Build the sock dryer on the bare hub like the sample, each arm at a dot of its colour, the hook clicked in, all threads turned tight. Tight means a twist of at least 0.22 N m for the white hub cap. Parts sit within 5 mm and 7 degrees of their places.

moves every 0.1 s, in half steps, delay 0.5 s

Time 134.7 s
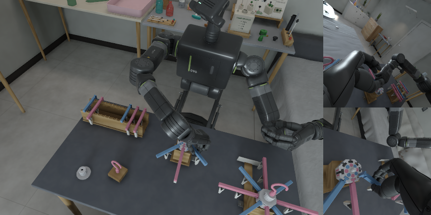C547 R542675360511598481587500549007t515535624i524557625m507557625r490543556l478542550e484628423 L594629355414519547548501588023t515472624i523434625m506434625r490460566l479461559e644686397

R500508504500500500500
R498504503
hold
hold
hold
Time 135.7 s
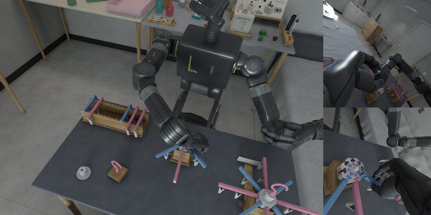C547 R542678360513598487587495549007t515535624i524557625m507557625r490543556l478542550e487633421 L594629355414519547548501588023t515472624i523434625m506434625r490460566l479461559e644686397

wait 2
R500502504
R500506504
R498510503498500499500
R498510503
R498510503497500498500
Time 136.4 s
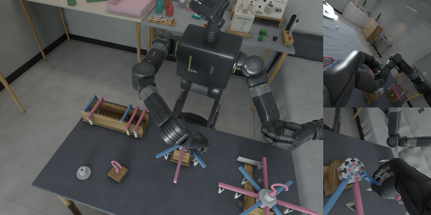C547 R541678360513598487587495549007t515535624i524557625m507557625r490543556l478542550e486633422 L594629355414519547548501588023t515472624i523434625m506434625r490460566l479461559e644686397

R500510504
R500510504
R501508503498500499500
hold
hold
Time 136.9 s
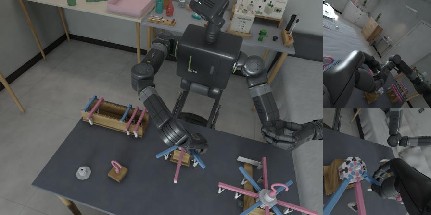C547 R542681360513598486587495549007t515535624i524557625m507557625r490543556l478542550e485634422 L594629355414519547548501588023t515472624i523434625m506434625r490460566l479461559e644686397

hold
R498498503t501509497i499495498m499495498
Rt501500500i500499500m500499500
Rt500499500i500501500m500501500
Rt500499500i500502500m500502500
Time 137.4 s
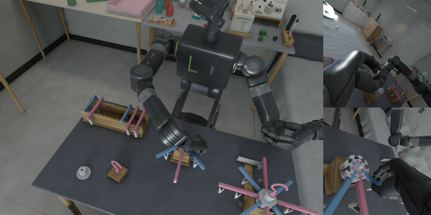C547 R542683360514598485587495549007t515535624i524557625m507557625r490543556l478542550e484636422 L594629355414519547548501588023t515472624i523434625m506434625r490460566l479461559e644686397

Rt500499500i500502500m500503500
Rt500498500i500503500m500503500
Rt500494500i500507500m500506500r500498504l500498503
R501494503t500495500i500506500r500499503l500499503
R501476503t500497500r500498507l501498506
R497454505l501499503
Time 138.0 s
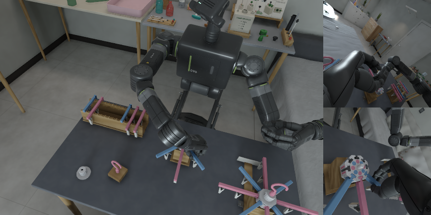C547 R542683360514598485587495549011t516533624i524559626m507559626r490543556l478542550e484636422 L594629355414519547548501588023t515472624i523434625m506434625r490460566l479461559e644686397

R478430517500504500500r500500504e475460511
R455422531500508500500r500500502l500500502e444454527
R422442551500516500500r500500502e404468547
R399472567500520500500e381486568
R384494575502522501500r500500502l500500502e377496584
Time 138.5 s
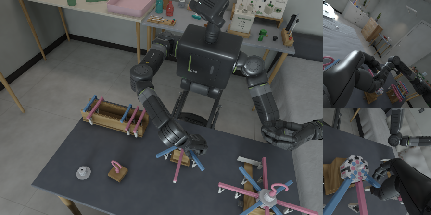C547 R542682360514598485587495549023t515528624i524566626m507565626r490541560l478540554e484635422 L594629355414519547548501588023t515472624i523434625m506434625r490460566l479461559e644687397

R383496577501522503500e387496593
R386500576501524503500e399498600
R386498576502524501500e412502603
R386498576502522501500r500499500e423502608
R384500575502522501500e432510608
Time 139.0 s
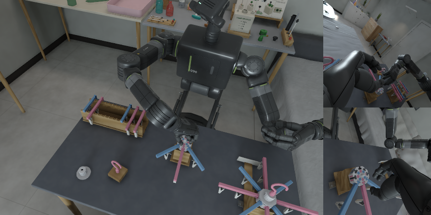C547 R529669369512598483591496541023t515528624i524566626m507566626r490541565l478540558e467627431 L594629355414519547548501588023t515472624i523434625m506434625r490460566l479461559e644687397

R386498573501524503500e444508609
R384498575502524501500e452508614
R386496576502524501500e463504611
R388498577502522501500
R387498574501522503500
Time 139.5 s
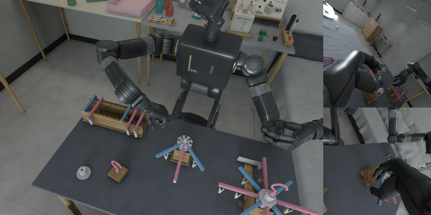C547 R500668387507598482597497522023t515528624i524566626m507566626r490541566l478540559e442627456 L594629356413519547548501588023t515472624i523434625m506434625r490460566l479461559e644686398

R386498573501522503500
R387498574502524501500
R387500574502524501500e499508586
R387500574502524501500
R391500572501522503500
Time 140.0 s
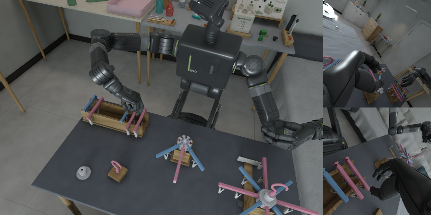C547 R472668405503598481600498502023t515528624i524566626m507566626r490540566l478540559e431629484 L593629356414519547548501588023t515472624i523434625m506434625r490460566l479461559e644686397

R403512563502520504500
R419528554502516504500
R450548533502510501500
R476558516
R494558506
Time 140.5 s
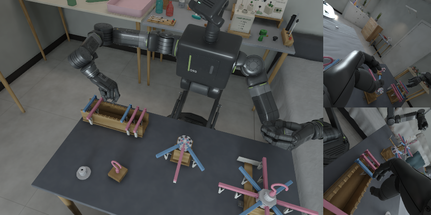C547 R444668423498598481598498483023t515528624i524566626m507566626r490540566l478540559e430632508 L593629356414519547548501588023t515472624i523434625m506434625r490460566l479461559e643686397

R501546503
R503526502
hold
hold
hold
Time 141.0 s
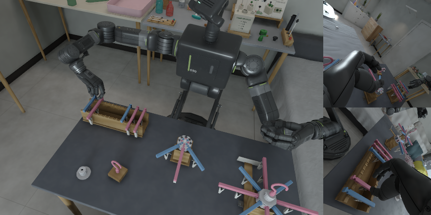C547 R427677434495598483596499471023t515528624i524566626m507566626r490540566l478540559e431635517 L593629356414519547548501588023t515472624i523434625m506434625r490460566l479461559e643686397

hold
hold
R504498498
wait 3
R502510501
R503522502
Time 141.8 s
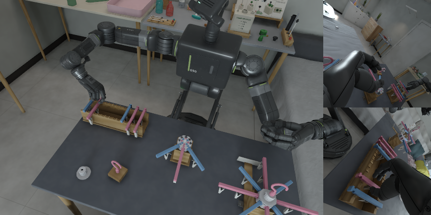C547 R427684435495598483596500471023t515528624i524566626m507566626r490540566l478540559e432636517 L593629356414519547548501588023t515472624i523434625m506434625r490460566l479461559e643686397

R503528502
R503526502
R502516501
hold
hold
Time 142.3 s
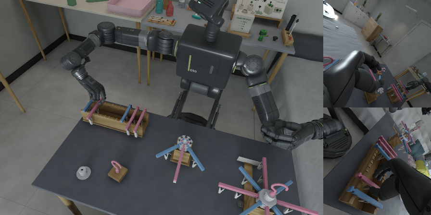C547 R427685434495598483596500471023t515528624i524566626m507566626r490540566l478540559e431636517 L593629356414519547548501588023t515472624i523434625m506434625r490460566l479461559e643686397

hold
Rt500505500i500494500m500494500
hold
Rt500505500i500493500m500494500
Rt500505500i500493500m500494500
Rt499504500i500494500m500494500
Rt499500500i500495500m499496500
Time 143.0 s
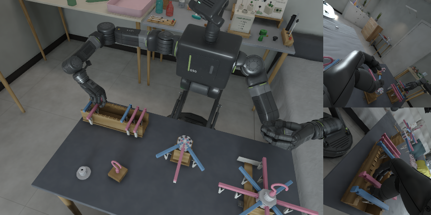C547 R427690434495598483596500471023t515528624i524566626m507566626r490540566l478540559e431637517 L593629356414519547548501588023t515472624i523434625m506434625r490460566l479461559e643686397

Rt501508497i499496498m499496498r500500499
Rt502517494i498493497m499494496r500500497l501500498
Rt502523492i498491496m499492495
Rt502521492i498490496m499491495r500500497l501501497
Ri498489496m500490495r500500497
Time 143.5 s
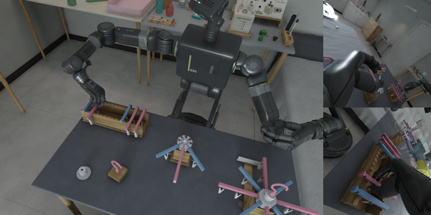C547 R427690434495598483596500471009t515533625i524557626m507557626r490540566l478540559e431637517 L593629356414519547548501588023t515472624i523434625m506434625r490460566l479461559e643686397

R502494501m500490495r500500497l500500498
R502474501t502520493r500500497l500500498
R502448501
R502412501r500501497l500501498
R504384500
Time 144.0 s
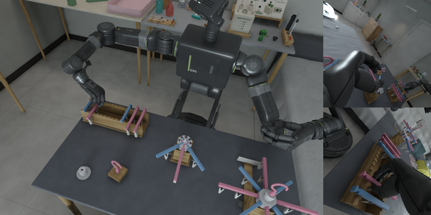C547 R427690434495598483596500471007t515535624i524556626m506557626r490540563l479540557e431637517 L593629356414519547548501588023t515472624i523434625m506434625r490460566l479461559e643686397

R515368495500504500500e496474488
R531376484500514500500r500501498l500501498
R564414464501530503500
R597458444501546503500
R619488432499556502500r499501499l500500499
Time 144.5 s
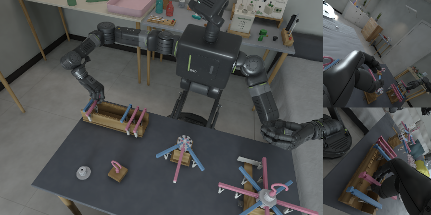C547 R427681434495598483596500471007t515535624i524556626m507557626r490540559l479541554e431636517 L593629356414519547548501588023t515472624i523434625m506434625r490460566l479461559e643686397

R623494427497560501500
R626498427497562501500e495478457 Le501500498
R626498427497562501500e495466434
R627498425497562501500e500456407
R627498425497560501500e509448381
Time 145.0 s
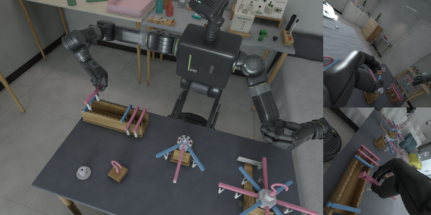C547 R438658428491598485589501454007t515535624i524556626m507557626r491541556l478542551e431632515 L593629356414519547548501588023t515472624i523434625m506434625r490460566l479461559e643686398

R627498425499562502500e523438357
R624498426499562502500e544432342
R624498426499562502500e570432330
R622498426499560502500e593434334
R617500430499558502500e612444346
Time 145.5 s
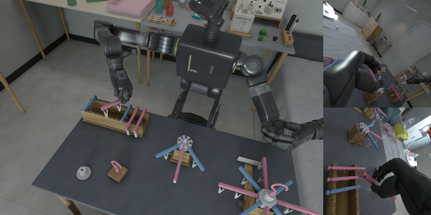C547 R467657410483598491555502417007t515535624i524556626m507557626r490542556l478542551e430626502 L593629356414519547548501588023t515472624i523434625m506434625r490460566l479461559e644686397

R609502435497556501500t503520492i497489495r500501500e620458364
R589522449497546501500e604482394
R564542464498532499500
R532560482500518500500
R513564494
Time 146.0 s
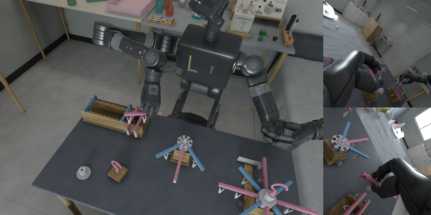C547 R497657391479598502507503400007t515535624i524556626m507557626r490542556l478542551e443610464 L593629355414519547548501588023t515472624i523434625m506434625r490460566l479461559e644686397

R502560501
R501550503
R501528503
hold
hold
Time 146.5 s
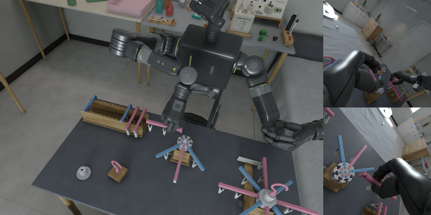C547 R517664379479598508474503404007t515535624i524556625m507557625r490543556l478542551e465606439 L594629355414519547548501588023t515472624i523434625m506434625r490460566l479461559e644686397

hold
hold
hold
R496498502
hold
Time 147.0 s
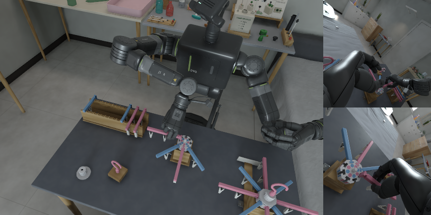C547 R517675379479597508473503404007t515535624i524556625m507557625r490543556l478542551e465612437 L594629355414519547548501588023t515472624i523434625m506434625r490460566l479461559e644686397

hold
R498498503
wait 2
R498500503498502503500
R498502503496504507500
R499502502
R499502502498500503500
R499504502
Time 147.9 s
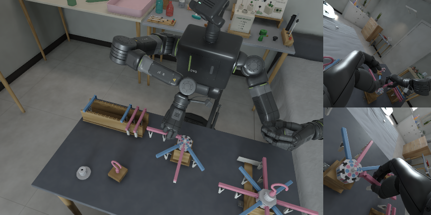C547 R517675379479598508473503404007t515535624i524556625m507557625r490543556l478542551e465612437 L594629355414519547548501588023t515472624i523434625m506434625r490460566l479461559e644686397

R498506503e504500498
R501508503e504498498
R501508503
hold
hold
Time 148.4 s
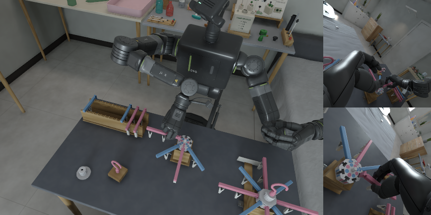C547 R517676379476597507472500404007t515535624i524556625m507557625r490543556l478542551e466612436 L594629355414519547548501588023t515472624i523434625m506434625r490460566l479461559e644686397

R498498503
hold
hold
R499500502
R499506502
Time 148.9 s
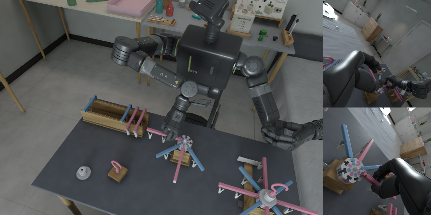C547 R517678379476597507472500404007t515535624i524556625m507557625r490543556l478542551e466612436 L594629355414519547548501588023t515472624i523434625m506434625r490460566l479461559e644687397

R501510503499500502500
R500510504501500503500
R500510504
R499510502
R499512502499500502500
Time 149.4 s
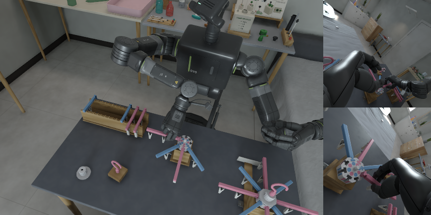C547 R517678379476597507472500404007t515535624i524556625m507557625r490543556l478542551e466612436 L594629355414519547548501588023t515472624i523434625m506434625r490460566l479461559e644687397

R501510503501500503500
R501506503
hold
hold
Rt502516495i498491497m499492496
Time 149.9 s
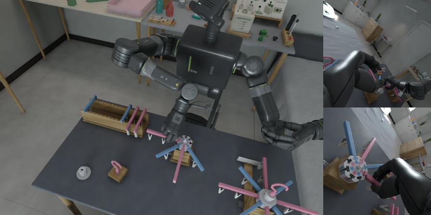C547 R517681379475596507472500404007t515535624i524556625m507557625r490543556l478542551e467614435 L594629355414519547548501588023t515472624i523434625m506434625r490460566l479461559e644687397

R498498503498500499500t501506499i499497499m500497499
Rt500499500i500501500m500501500
Ri500501500
R499498502t500499500i500502500m500502500
Rt500498500i500502500m500502500
Rt500495500i500506500m500506500r500500501l500500501
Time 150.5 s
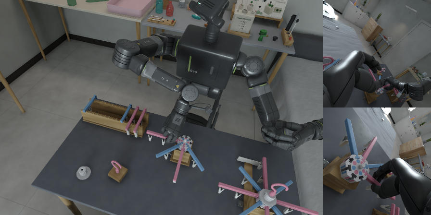C547 R517682379474596508472500404007t515535624i524556625m506557626r490543556l478542551e468614434 L594629355414519547548501588023t515472624i523434625m506434625r490460566l479461559e644687397

R501494503t500494500i500507500m500507500r500500503l500498504
R501478503t500497500r500499503l500499503
R498456503r500498506l501498505
R484432511500494500500r500499504l500500503
R463422522500486500500m500500499r500500504l500500503e460458551
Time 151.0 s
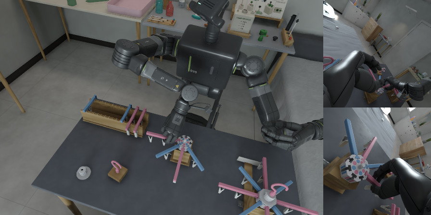C547 R517683379474596507472500404012t515532624i524559626m507559626r490543556l478542551e467615434 L594629355414519547548501588023t515472624i523434625m506434625r490460566l479461559e644687397

R431442540501470498500r500500502l501500502
R406472558501458498500r500500502l501500502
R389496568502452497500r500500502
R382498571500448496500r500500502l500499501e386542662
R383498570500448496500r500499501e404550674
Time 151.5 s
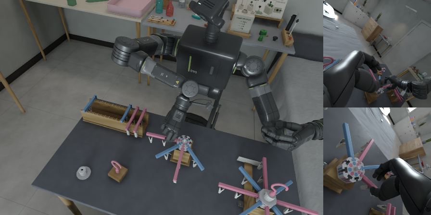C547 R516675380474596507473500404024t515527624i524566626m507566626r490541562l478540556e466611436 L594629355414519547548501588023t515472624i523434625m506434625r490460566l479461559e644687397

R383498570499448497500r500499501e430556677
R383498570501448498500e451560669
R382500571501448498500e472562658
R381498568502448497500e490556636
R381500568502446497500e501548610
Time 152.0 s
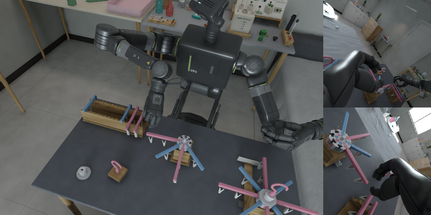C547 R494668393475597499506501400023t515528624i524566626m507566625r490541565l478540559e441613465 L593629355414519547548501588023t515472624i523434625m506434625r490460566l479461559e644687397

R381498568503446499500e507538586
R383498570503446499500e509526559
R386496569503446499500
R387496567503446499500
R388498565503448499500
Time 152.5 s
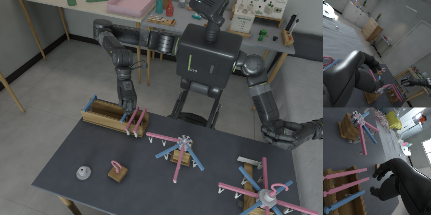C547 R466668409480597489548500412023t515528624i524566626m507566625r490540566l478539559e430627505 L593629356414519547548501588023t515472624i523434625m506434625r490460566l479461559e643686398

R396502561504450500500
R412516552504458500500
R434532540504466500500
R462548524503480502500
R484558511503490502500
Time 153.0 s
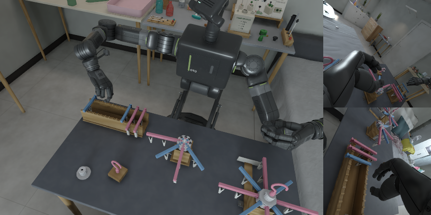C547 R437668426489598483581500442023t515528624i524566626m507566625r490540566l478539559e432633520 L593629356414519547548501588023t515472624i523434625m506434625r490460566l479461559e644686397

R498556503
R502544501
R502524501
R502508501
hold
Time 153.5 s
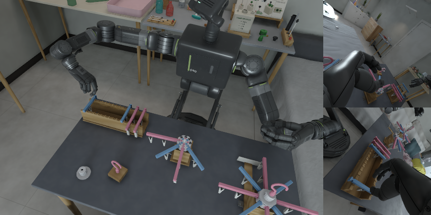C547 R418674437495598482595499470023t515528624i524566626m507566625r490540566l478539559e431634516 L593629356414519547548501588023t515472624i523434625m506434625r490460566l479461559e643686397

hold
hold
hold
R504496500
hold
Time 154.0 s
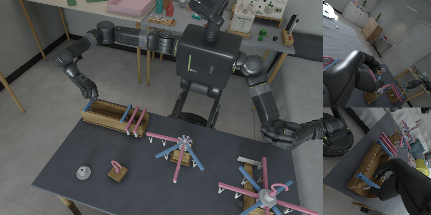C547 R417684437495598483596500471023t515528624i524566626m507566625r490540566l478539559e431635516 L593629356414519547548501588023t515472624i523434625m506434625r490460566l479461559e644686398

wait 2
R503510499
R503522499
R504530500498498499500
R503526502
R502516501
hold
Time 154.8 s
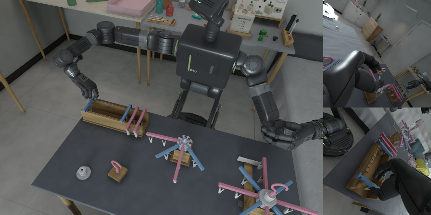C547 R417683437495598483596500471023t515528624i524566626m507566625r490540566l478539559e431635516 L593629356414519547548501588023t515472624i523434625m506434625r490460566l479461559e644686398

R502498501
hold
hold
Rt500505500i500494500m500496500
hold
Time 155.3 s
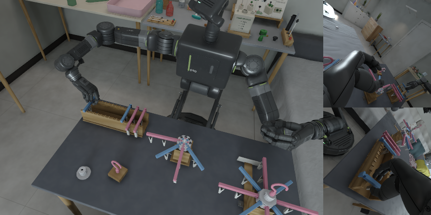C547 R418689437495598483596499472023t515528624i524566626m507566625r490540566l478539559e431636516 L593629356414519547548501588023t515472624i523434625m506434625r490460566l479461559e644686397

Rt500505500i500493499m500496500
Rt500505500i500493499m500495500
Rt500504500
Rt500499500i500501500m500495500
Rt500499500i500501500m500495500
Rt500503499i500499500m499500500
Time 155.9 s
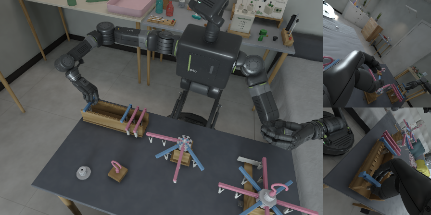C547 R418690437495598482596499472015t515532624i524561626m507562625r490540566l478539559e431636516 L593629356414519547548501588023t515472624i523434625m506434625r490460566l479461559e644686398

Rt501512497i499495499m499498499r500500499
Rt502519494i498491497m499495497r500500497l501501497
Rt502522492i498489496m500491495
R502494501t502520493r500500497
R502474501m500491495r500500497l501500498
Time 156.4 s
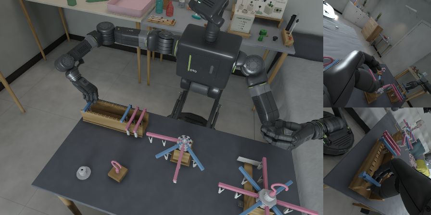C547 R418689437495598482596499472011t515532625i524558625m507557626r490540566l478539559e431636516 L593629356414519547548501588023t515472624i523434625m506434625r490460566l479461559e644686398

R502448501l500500498
R502410501r500500497l500500498
R504384500500502500500
R514366497499508502500r500501497l500501498
R530376490502516501500
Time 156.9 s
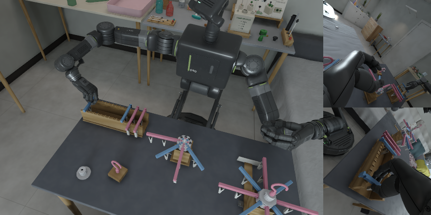C547 R418689437495598483596499472007t515535624i524557625m507557625r490540563l479540556e431636516 L593629356414519547548501588023t515472624i523434625m506434625r490460566l479461559e644686398

R558414477502534501500
R585458465499550502500r500501498l500501498
R600488458499562502500
R606496456497564501500
R607498455497566501500r499501499
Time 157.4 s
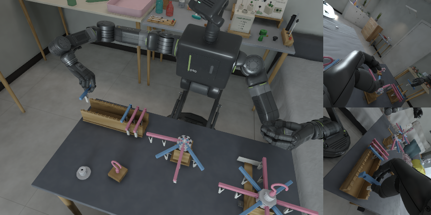C547 R419665436494598482595500468007t515535624i524557625m507557625r490541559l478540553e431633515 L593629356414519547548501588023t515472624i523434625m506434625r490460566l479461559e644686398

R607500455497566501500e496490491
R608500453499566502500e494478468
R610498454499566502500e490466443 Le500496504
R610498454499566502500e492460416
R605498454497566501500e498448391
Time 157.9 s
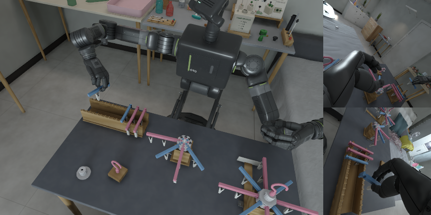C547 R439657427486598487572501431007t515535624i524557625m507557625r490542556l478542551e432633520 L593629356414519547548501588023t515472624i523434625m506434625r490460566l479461559e644686398

R602498454497564501500
R602496454499566502500
R605496454499566502500
R604498455500566500500e574428327
R604498455500566500500e595432335
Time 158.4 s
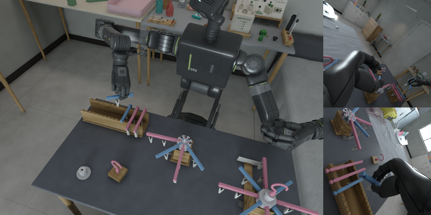C547 R465657416479598497525502403007t515535624i524557625m507557625r490542556l478542551e431627510 L593629356414519547548501588023t515472624i523434625m506434625r490460566l479461559e643686398

R602498454500566500500e614438350
R602498454502564501500e630432373
R603498457502564501500e647422400
R598496459501562503500e656424424
R594502461499560502500e645456434
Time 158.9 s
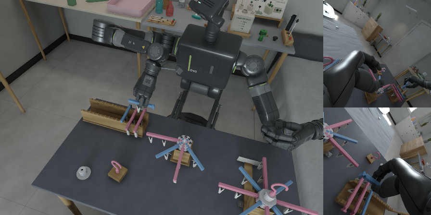C547 R490657405479597509471502404007t515535624i524557625m507557625r490542556l478542551e439611472 L593629355414519547548501588023t515472624i523434625m506434625r490460566l479461559e644686397

R576520467500550500500e613496440
R557540476500538500500
R531556488500522500500
R512564496
R502560501
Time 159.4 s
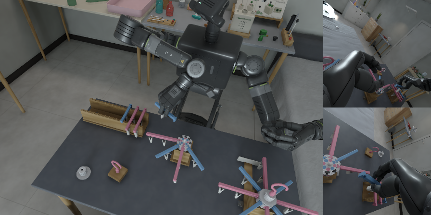C547 R515657394485597520426502433007t515535624i524557625m507557625r490542556l478542551e471593443 L594629355414519547548501588023t515472624i523434625m506434625r490460566l479461559e644686397

R501550503
R500528504
R499510502498500499500
hold
hold
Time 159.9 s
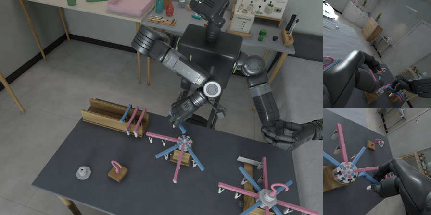C547 R525669389489597524412502452007t515535624i524557625m507557625r490542556l478542551e489597431 L593629355414519547548501588023t515472624i523434625m506434625r490460566l479461559e644686397

hold
hold
hold
R497498505t503519493i497489496m499491496r500501500
hold
hold
